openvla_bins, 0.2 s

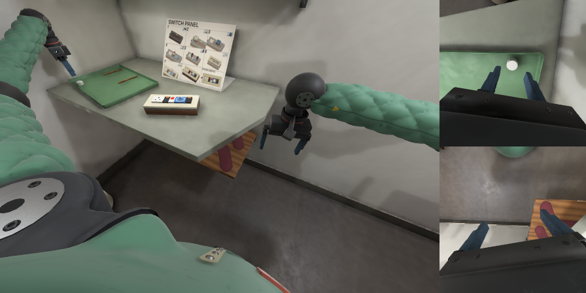R 210 5 519, 0 68 73, -98 -16 14, 110. L -803 -405 796, 0 67 74, -64 -57 51, 50. Base. Camera 1196, 0 -67 -74

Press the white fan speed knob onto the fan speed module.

128 128 128 128 128 128 255 128 130 130 128 128 128 116 128 128 128
